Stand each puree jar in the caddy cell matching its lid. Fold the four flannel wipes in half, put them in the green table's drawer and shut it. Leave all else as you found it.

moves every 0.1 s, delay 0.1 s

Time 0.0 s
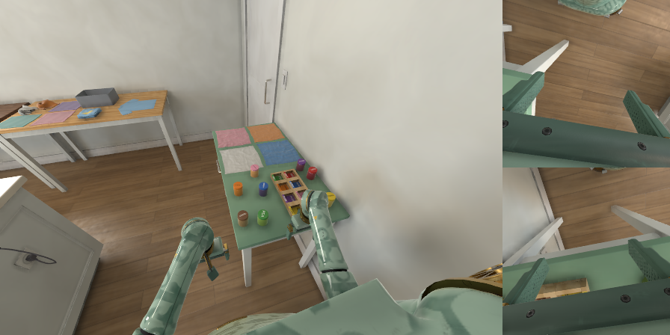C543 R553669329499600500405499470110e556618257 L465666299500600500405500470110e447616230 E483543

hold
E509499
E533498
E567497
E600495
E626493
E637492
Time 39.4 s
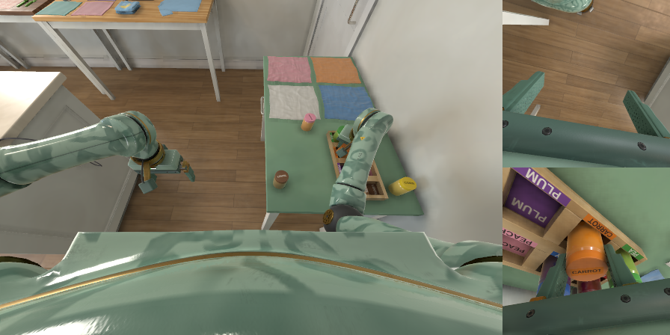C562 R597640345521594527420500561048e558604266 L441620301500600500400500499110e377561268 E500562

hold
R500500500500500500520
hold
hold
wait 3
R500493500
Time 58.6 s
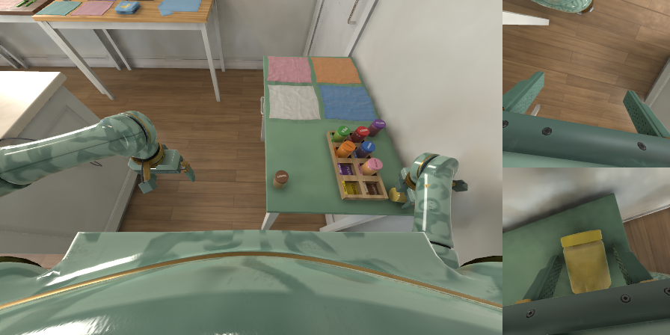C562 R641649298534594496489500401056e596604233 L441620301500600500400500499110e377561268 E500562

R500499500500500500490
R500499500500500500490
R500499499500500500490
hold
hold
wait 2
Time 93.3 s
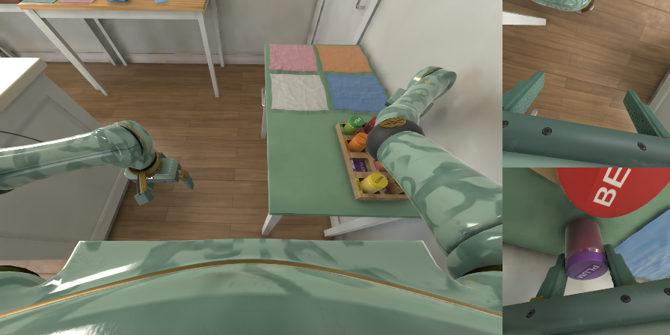C562 R641622371532589532429500570048e574568300 L441620295500600500400500499110e375557266 E500562

hold
hold
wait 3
R500499499e504508495
Re509515490
Re513517488
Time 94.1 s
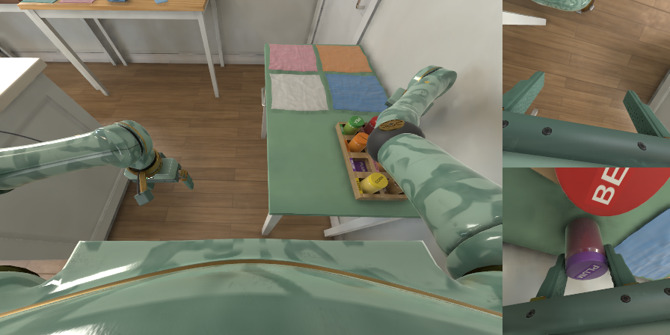C562 R641622371532589532429500570048e575569300 L441620295500600500400500499110e375557266 E500562

Re513514488
Re515512488
Re516510488
Re517508488
R500498499e515506490
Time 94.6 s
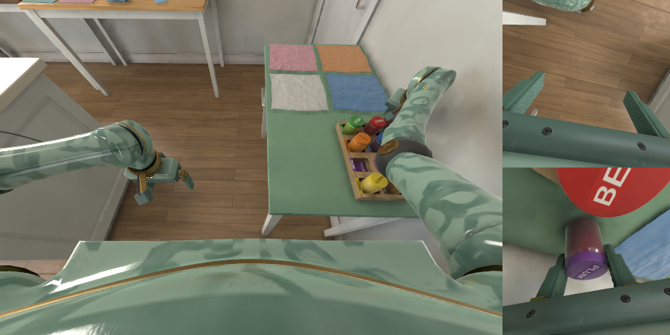C562 R641622371532589532429500570048e582576294 L441620295500600500400500499110e375557266 E500562

R500493499e509503494
R500487500e504500499
R500479500
R500473500
R500471499
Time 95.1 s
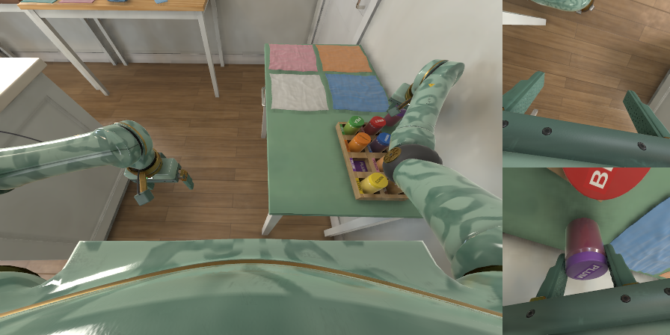C562 R641616371532589532429500570048e586577291 L441620295500600500400500500110e375557266 E500562

R500472499
R500472499
R499473498
R495474493e503500498
R489478487e501509493
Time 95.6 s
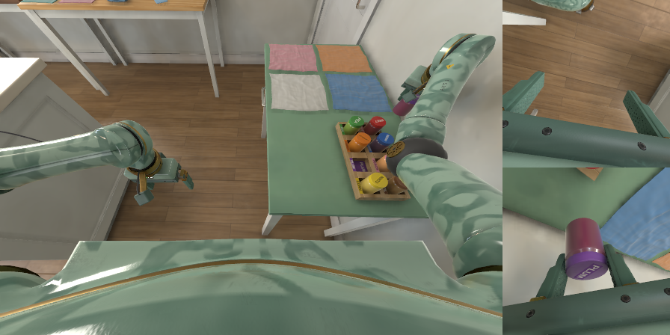C562 R640602370532589533429500570048e587574293 L441620295500600500400500499110e375557266 E500562

R482487479e497520486
R476495473500499500500
R474499470
R474500469
R474501470e499523476
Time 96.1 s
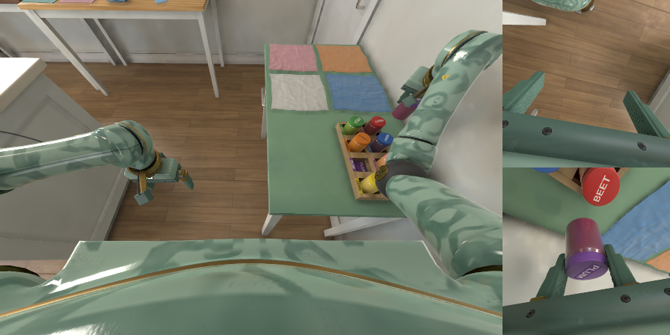C562 R630597358532589533428500569048e585585286 L441620295500600500400500499110e375557266 E500562

R474501470499499501500
R474501469
R475500469499499500500
R474500469e509515472
R475500470500499500500e515511472
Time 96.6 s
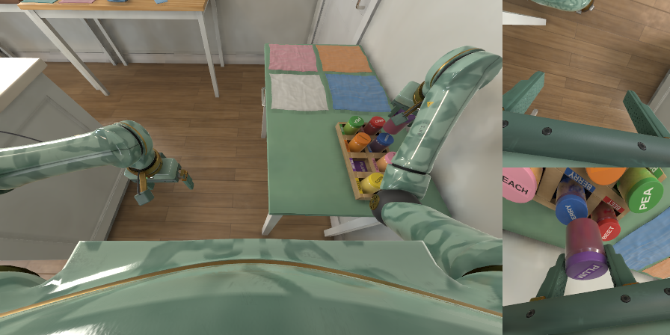C562 R617597343531589534427500568048e585596273 L441620295500600500400500499110e375557266 E500562

R477501472e519507473
R479500476e543494470
R478500475e560482467
R477501470499499501500e558476469
R477506470e534486475
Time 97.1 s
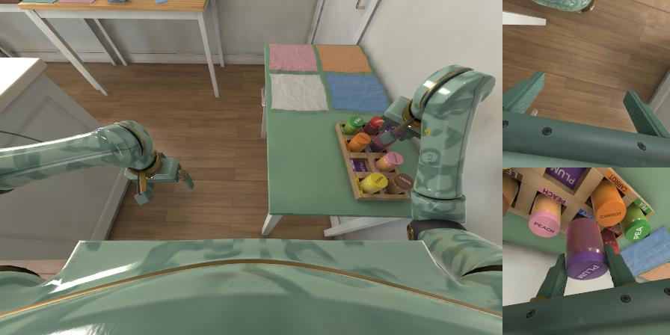C562 R605597329532588534426500568048e601596258 L441620295500600500400500499110e375557266 E500562

R480512475499499501500e511499479
R487518484e490513482
R493522492e474523484
R498524497e461528486
R499524499e454528488
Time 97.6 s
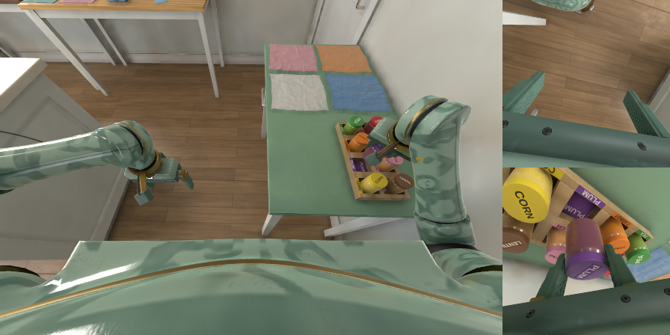C562 R597605320530589534425499567048e604597247 L441620295500600500400500499110e375557266 E500562

R500520499e458522490
R500516499e466515492
R501509499e480508495
hold
R500500500
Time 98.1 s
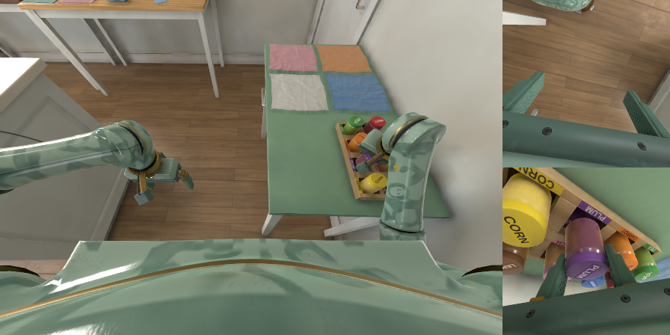C562 R597614320530589534426500567048e586607243 L441620295500600500400500499110e375557266 E500562

hold
hold
R500500500
R501501501e491503501
R501504501e484504500
R500506500e481505499
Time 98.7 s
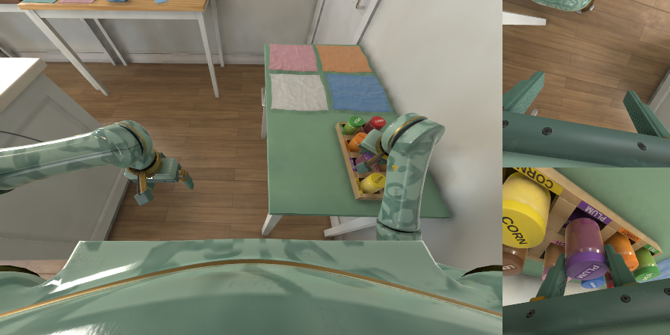C562 R598614320530589534426500567048e584608243 L441620295500600500400500499110e375557266 E500562

R500508500e481505497
R500509500e482505497
R500508500e482504497
R499508499e482503498
R500505499e487502498
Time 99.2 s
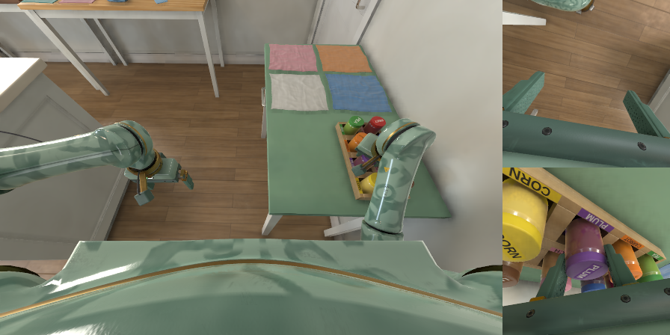C562 R598619321530589534426500567048e574610242 L441620295500600500400500499110e375557266 E500562

R500502499
hold
hold
R500500500500500500520
hold
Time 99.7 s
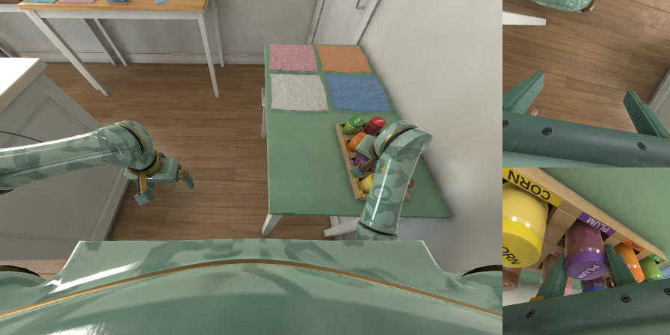C562 R598620320530589534426500567049e571610242 L441620295500600500400500499110e375557266 E500562

hold
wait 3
R500494499
R500489499e498500507
R500482500e495499512
R499478500e495498516
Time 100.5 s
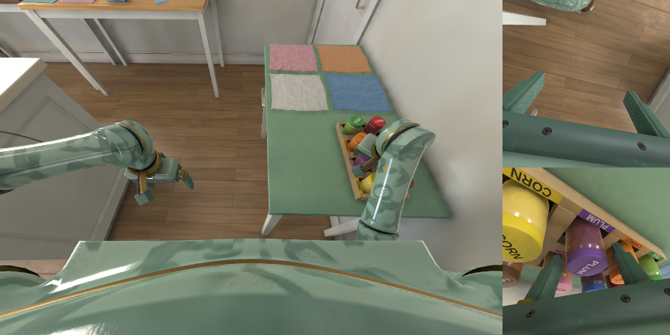C562 R598618320530589534426500567068e571610243 L441620295500600500400500500110e375557266 E500562

R500475500e497496518
R501476500e496496520
R501479500e495496518
R500485500e494497514
R500492499e495498508
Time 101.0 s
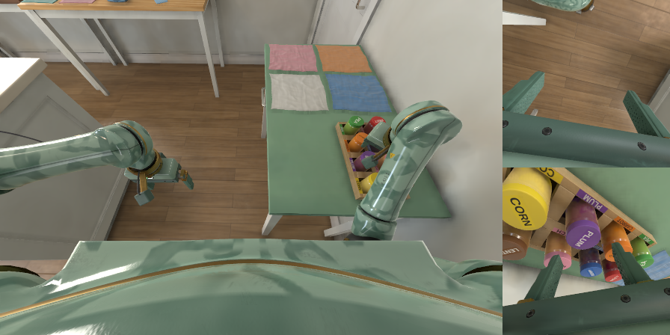C562 R598607320530589534426500567068e568609252 L441620295500600500400500499110e375557266 E500562

R500497499
hold
R500500500
hold
B500504500
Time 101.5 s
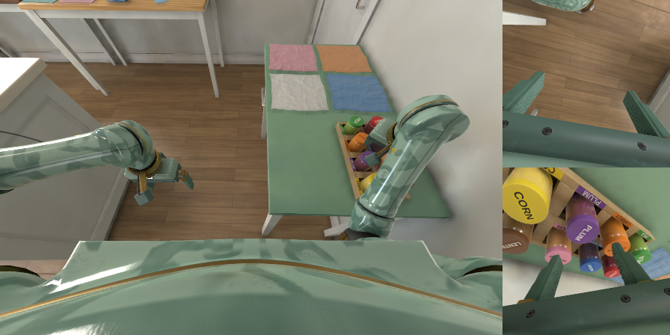C562 R598605320530589534426500567068e567608254 L441620295500600500400500500110e375557266 E500562

B500512500
B500521500
B500530500
B500537500
B500544500
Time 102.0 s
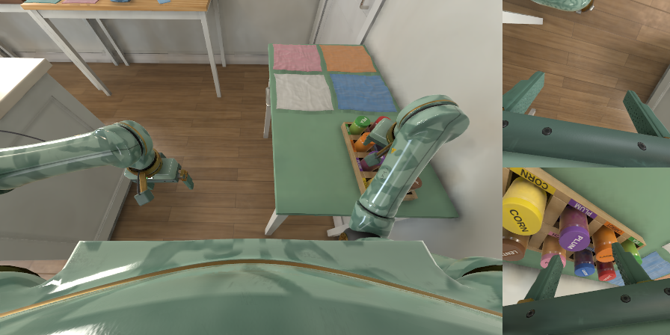C562 R598605320530589534426500567068e565608254 L441620295500600500400500499110e373557266 E500562

B500549500
B500554500
B500556500
B500557500
B500557500
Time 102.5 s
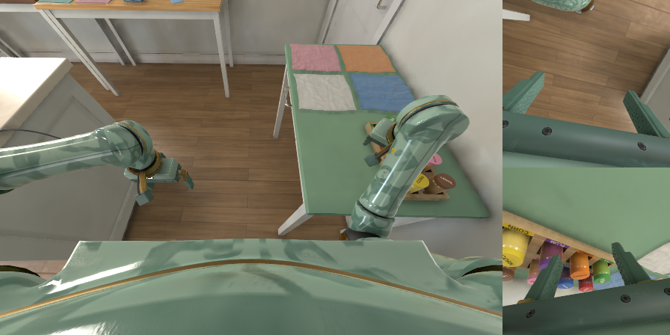C562 R598605320530589534426500567068e567608254 L441620295500600500400500499110e375557266 E500562

B500556500
B500553500
B500549500
B500543500
B500537500
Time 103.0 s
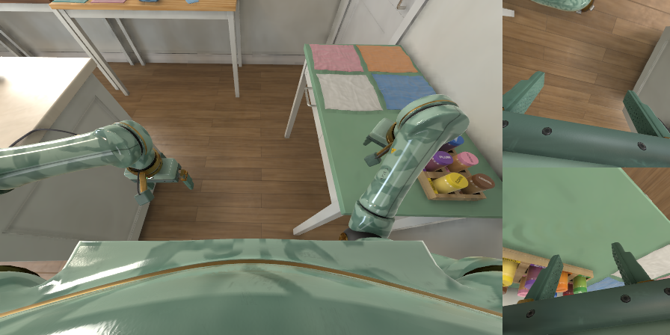C562 R598605320530589534426500567068e567608254 L441620295500600500400500499110e376557266 E500562

B500529500
B500521500
B500511500
hold
B501500500
